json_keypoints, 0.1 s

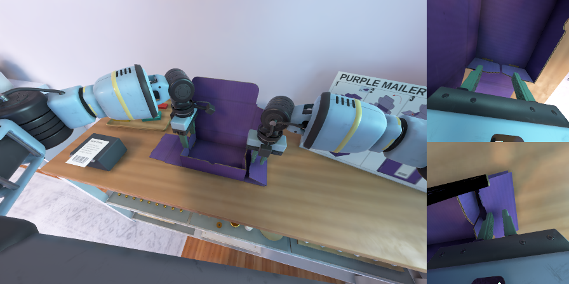R 522 -112 40, 0 2 -100, -13 -99 -1, 20. L 565 152 78, 2 0 -100, -99 12 -2, 64. Base. Head 8 48. Camera 204 10 471, 66 9 -74, 13 -99 0
{"right": {"points": [522.3, -113.3, 160.0, 524.9, -91.6, 40.4, 519.8, -131.4, 39.8]}, "left": {"points": [562.3, 151.3, 198.4, 522.7, 156.4, 77.6, 606.4, 146.7, 79.2]}, "base": [0.0, 0.0, 0.000], "head": [0.132, 0.839]}

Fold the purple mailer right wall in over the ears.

{"right": {"points": [522.6, -116.8, 195.9, 527.1, -82.0, 77.3, 519.5, -141.5, 74.8]}, "left": {"points": [560.8, 151.4, 183.4, 517.8, 156.8, 63.7, 602.3, 146.6, 63.2]}, "base": [0.1, 0.0, 0.000]}
